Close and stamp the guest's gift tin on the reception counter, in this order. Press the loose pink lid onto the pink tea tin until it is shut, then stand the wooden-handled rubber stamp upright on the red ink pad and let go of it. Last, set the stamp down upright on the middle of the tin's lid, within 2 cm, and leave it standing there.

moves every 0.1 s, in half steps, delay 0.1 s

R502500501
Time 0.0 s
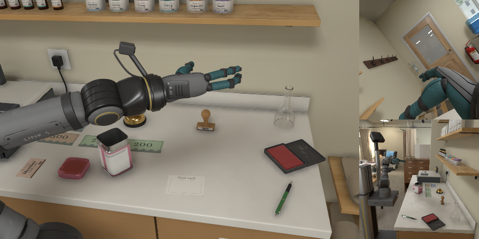C533 R512569399554506584584494446081t513490603i518589604m503590605e392590351

Rt500499500i500502500
Rt500493497i500508496m500505498
Rt500486492i500512493m500512493
Rt499483489i500518488m500515491
Rt500485489i500516489m500514490
Rt499491492i500512490m500510492
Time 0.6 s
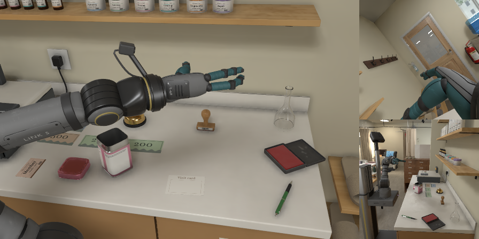C533 R512569399554506584584494446081t512475595i518601599m503602598e392590351

Ri500505495m500507494
Ri500504494
Rt501500499i500501498m501500500
R493504505496500502500t501505505i500488509m500492506
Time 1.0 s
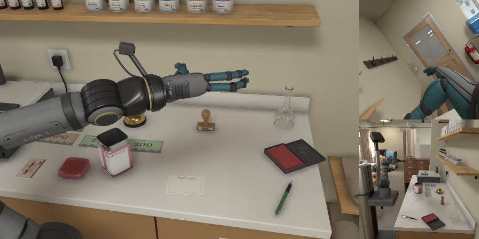C533 R512569399554506584584494446081t512469589i518609591m503610591e392590351

R481512510492498504500t501510508i500488509m500488509
R455524520484496507500t500511509i500486509m500488509
R431538531475492511500t500509506m500494504
R407548537469490513500m500494503
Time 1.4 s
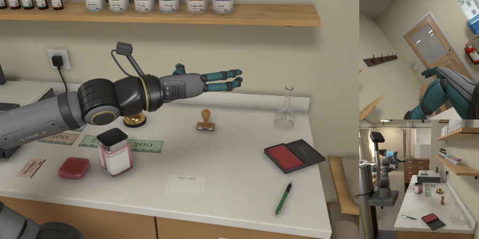C533 R509571400553510584585493447081t512477596i518598600m503600599e390592353

R394558544463488516500t500505502m500496502
R384562547459488518500t500502501i500498501m500498501
R380566549458488520500t500506501i500491503m500494502
R378566550458488520500t500498499i500500501m500500501
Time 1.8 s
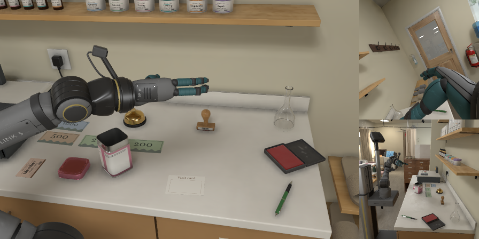C533 R494579406547528584588491453081t512484600i518594601m504595602e380602356

R378566550458488520500t500503501i500498501m500498501
R380566549456488518500t500511504i500494502m500496501
R381568550456488518500t500500501i500502499m500501500
R381572550458486520500m500502499e491518451
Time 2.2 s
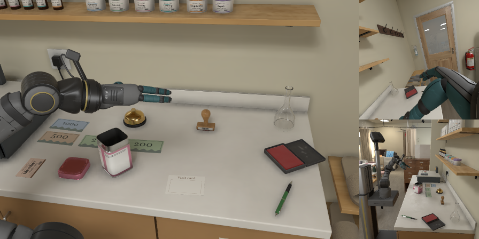C533 R473591414538552577592490462081t512490602i518587604m504591604e373615355

R384576550458488520500e499504445
R385580548461488519500e501500449
R389584546462488518500e500506469
R394590544463488516500e494516485
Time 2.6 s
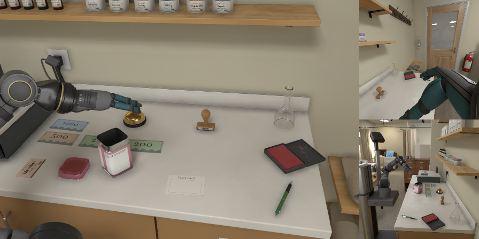C533 R454603421527571565595492469081t512485601i518593602m504594603e372617348

R396596544463488516500e491522498
R403602542466490516500e492522501
R407608540467490515500e493522502
R414612538470490514500e494518501
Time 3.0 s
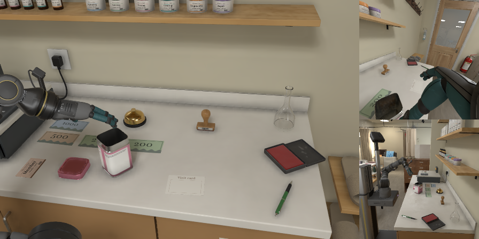C533 R438618428518583552597494476081t512484601i518594602m504594603e371621347

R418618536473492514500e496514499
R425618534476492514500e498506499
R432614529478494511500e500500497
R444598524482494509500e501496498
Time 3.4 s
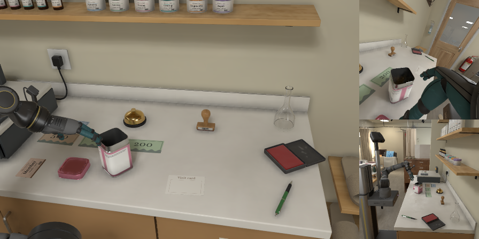C533 R425636433510591541598498480081t512485601i518594602m504594603e370623347

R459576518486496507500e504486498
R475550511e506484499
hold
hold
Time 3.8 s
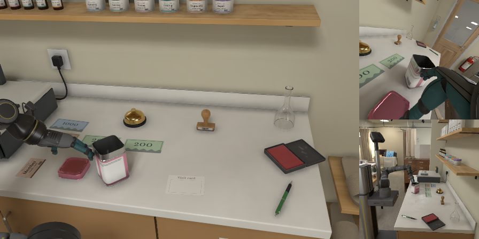C533 R418648435507594534598499482081t512485601i517593602m504594603e371621347

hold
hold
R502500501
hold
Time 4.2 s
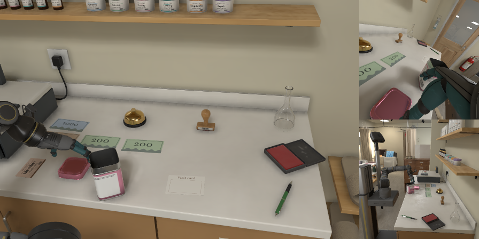C533 R418649436506594534598500483081t512485601i518593602m503594603e371621347

hold
R503500503
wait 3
R503498503
R500498510499500502500
R495498519e506482515
R487496531497500500500e510470526
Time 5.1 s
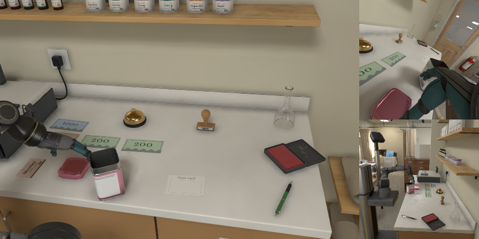C533 R418649436506594534598500483081t512485601i518593602m503594603e371620348

R481496539497500500500e513464531
R481494539497502500500e515464533
R483496533e513472529
R491496524e509480518
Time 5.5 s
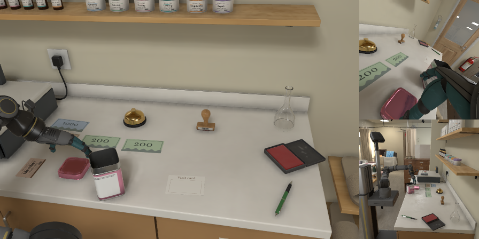C533 R415648442506595532598500482081t512485601i518593602m503594603e373615353

hold
R501498506
hold
hold
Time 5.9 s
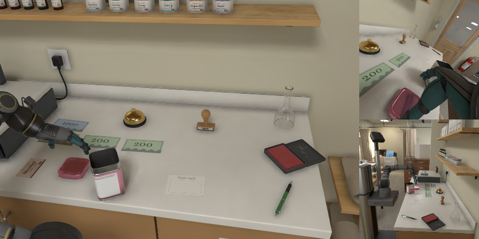C533 R414648444506595532598500482081t512485601i518593602m503594603e374613354

R502504501
R502516501e500518500
R502536501e500536500
R503554500e500552500
R503568500e498560499
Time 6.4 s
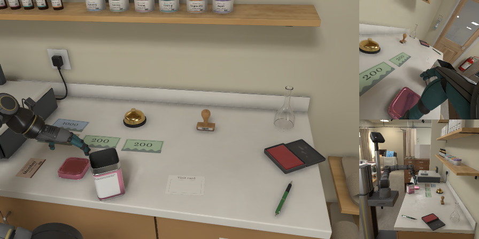C533 R414651444506595532598500482081t512485601i518593602m503594603e374617354

R503566500e498560499
R502562501e500560500
R502554501e502558501
R503540500e502550501
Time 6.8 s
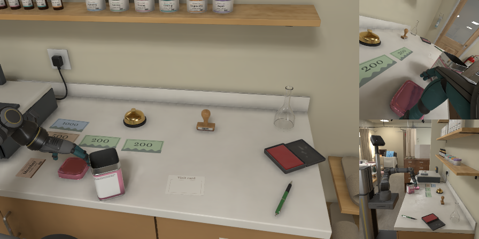C533 R414661444506594532598500482081t512485601i518593602m503594603e373626354

hold
hold
R502502501
hold
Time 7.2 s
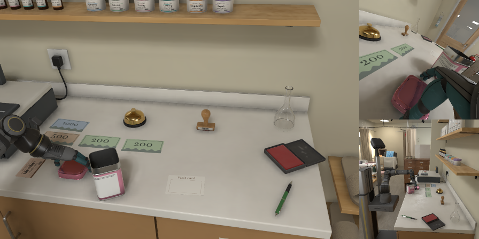C533 R414665444506595532598500482081t512485601i518593602m503594603e374630354

hold
Rt500507503i500494503m500496503
Rt500513503i500488503m500490502
Rt500514503i500487503m500488502
Ri500490501m500489500
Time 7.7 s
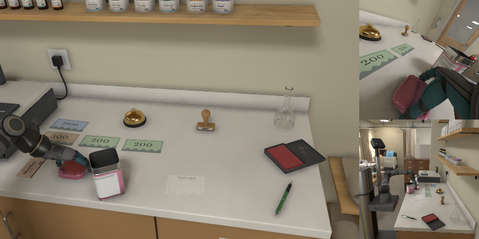C533 R414665444506595532598500482079t512494604i518585605m504586605e374630354

Rt500494498i500499500m500494500
Rt500504501i500492502m500497501
Rt501519503i500485502m500494501
Rt501533502i500478501m500492500
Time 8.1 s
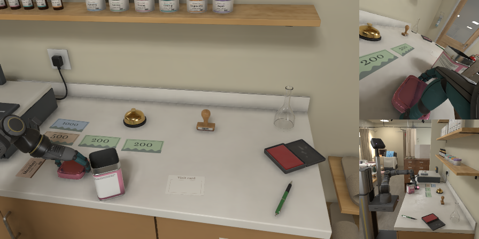C533 R414665444506595532598500482078t512491603i518581606m504582605e374630354

Rm500492500
Rt501537502i499474498m500486499
hold
hold
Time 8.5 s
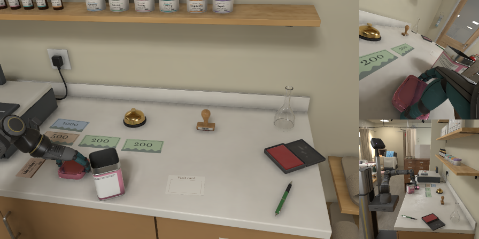C533 R414665444506594532598500482076t512492604i518580605m504581605e374630354

Rt502536502i499476499m500488499
hold
hold
Re496512502
Re485538509
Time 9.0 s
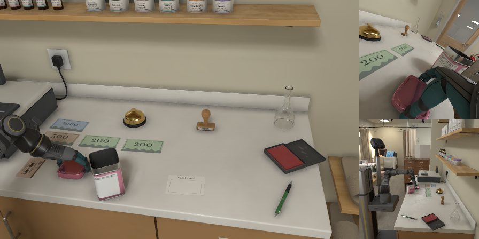C533 R414665444506595532598500482076t513491604i517580605m503580605e374630354

Re477562515
Re473580520
Re477584525
R503496503e482576524
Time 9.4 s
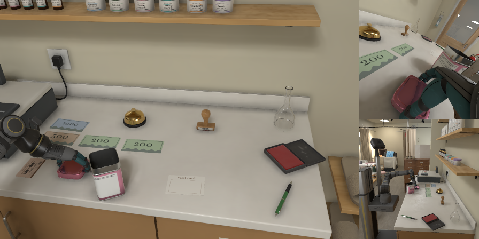C533 R414665444506594532598500482076t513491604i517580605m503580605e370640356

R503482503500496500500e493534515
R503458503500492500500e504482501
R505424504500484500500t500537502e517432488
R507394504500480500500
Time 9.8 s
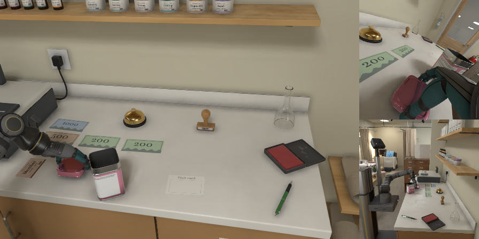C533 R414660444505595532599500485076t513492604i517580605m503580605e370642357

R513372500500474500500
R525362492500470500500
R545366477500466500500
R568380458500464500500
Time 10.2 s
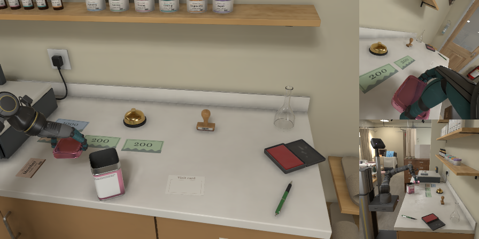C533 R416640443500595533600500500076t512492604i517580605m503580605e375629355

R591404440500464500500e527452458
R607430427500466500500e514478467
R612452414500468500500e498502483
R610468407500472500500e495510488
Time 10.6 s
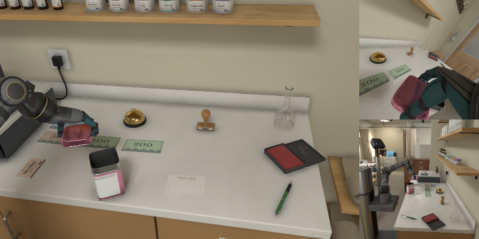C533 R430627433494595532598501518076t512492604i517580605m503580605e378623350

R600482401500478500500e491516492
R585496406498484499500e492514491
R564504423e491516495
R543508445e493512496
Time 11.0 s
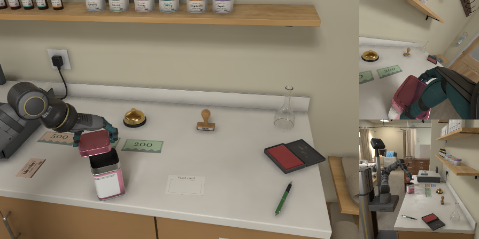C533 R443625418490594531596500528076t512492604i517580605m503580605e377625348

R525506466500498500500e494510498
hold
R505502494500500500500
R503500500
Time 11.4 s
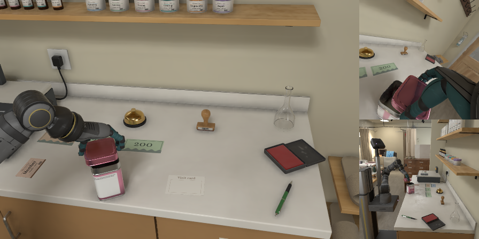C533 R446626414490594532596500529076t512492604i517580605m503580605e376626348

hold
hold
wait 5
R498506509504498498500
R494512516508498496500
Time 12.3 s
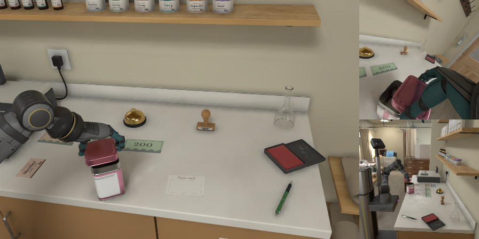C533 R446626414490594532596500529076t512492604i517580605m503580605e376626348

R487522528518496494500e483536496
R484530536522496492500e477548494
R486538535521496494500e474556500
R491544529515496494500e480550499
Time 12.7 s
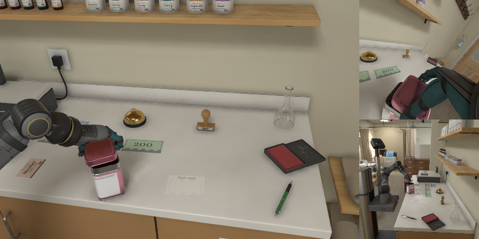C533 R444630419493591540595494531076t512492604i517580605m503580605e373632347

R498538519510498498500e487536503
R503530513
R508516509
R512510507
